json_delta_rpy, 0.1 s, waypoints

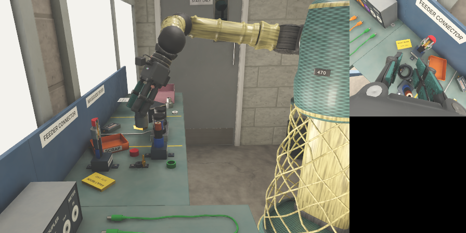R 901 -260 216, 53 -13 -84, -22 -98 1, 37. Base. Camera 1304 413 449, -60 -73 -33, -77 64 -3

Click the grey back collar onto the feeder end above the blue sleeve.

{"arm": {"position": {"x": -69.2, "y": -11.5, "z": 11.5}, "rotation": {"roll": 0.4, "pitch": 0.6, "yaw": 6.5}, "grip": 0.00}}
